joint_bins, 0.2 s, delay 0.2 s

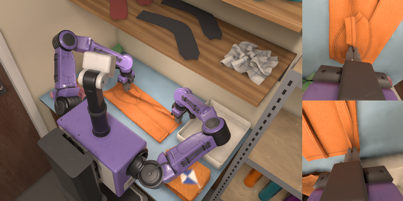R joints 114 23 55 96 -48 -76 -5, 501 -82 30, 0 0 -100, 100 -4 0, 4. L joints 145 38 18 113 -39 -61 -38, 466 277 56, 0 0 -100, -100 0 0, 4. Torso joints 641. Base. Camera -269 -476 1189, 51 39 -76, 65 -76 4

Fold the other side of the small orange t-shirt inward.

128 128 127 129 127 129 129 17 129 128 124 134 122 134 130 16 128 128 128 128
